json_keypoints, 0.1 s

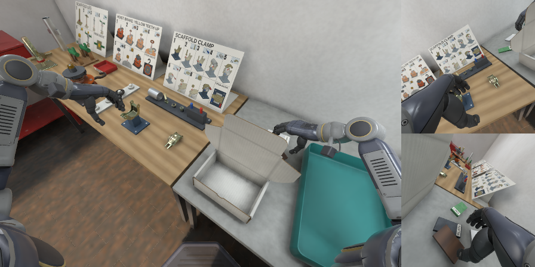R 486 -315 94, 10 13 -99, 74 66 16, 64, tips 15 7 124, 21 86 125, 4 86 125, -13 87 122, -28 89 109. L 522 301 215, -6 -17 -98, -81 58 -5, 64, tips 15 -8 125, 21 -86 125, 4 -86 125, -12 -87 122, -27 -89 109. Base. Head 0 50. Camera 110 0 612, 64 0 -77, 0 -100 0
{"right": {"points": [473.4, -330.3, 212.6, 455.0, -342.4, 87.4, 516.9, -287.3, 101.2], "thumb": [14.5, 7.0, 124.2], "index": [20.7, 86.1, 125.1], "middle": [4.0, 86.0, 125.2], "ring": [-12.8, 86.6, 122.0], "little": [-27.7, 88.6, 109.1]}, "left": {"points": [529.8, 321.3, 332.5, 488.2, 325.4, 212.5, 556.0, 276.6, 216.5], "thumb": [15.1, -7.7, 124.7], "index": [20.9, -86.4, 125.3], "middle": [4.1, -86.3, 125.4], "ring": [-12.4, -86.8, 121.6], "little": [-27.5, -88.7, 109.0]}, "base": [0.0, 0.0, 0.000], "head": [-0.001, 0.879]}

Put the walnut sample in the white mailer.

{"right": {"points": [469.0, -333.7, 200.0, 445.0, -331.5, 75.2, 514.4, -286.8, 90.9], "thumb": [14.6, 6.8, 124.2], "index": [20.7, 86.1, 125.0], "middle": [4.0, 86.5, 125.1], "ring": [-12.7, 86.8, 122.0], "little": [-27.6, 87.7, 109.1]}, "left": {"points": [529.7, 321.0, 332.5, 488.1, 325.3, 212.5, 556.0, 276.5, 216.4], "thumb": [15.2, -7.6, 124.7], "index": [20.9, -86.0, 125.4], "middle": [4.1, -86.5, 125.3], "ring": [-12.4, -87.0, 121.6], "little": [-27.7, -88.8, 109.0]}, "base": [0.1, -0.1, 0.001]}
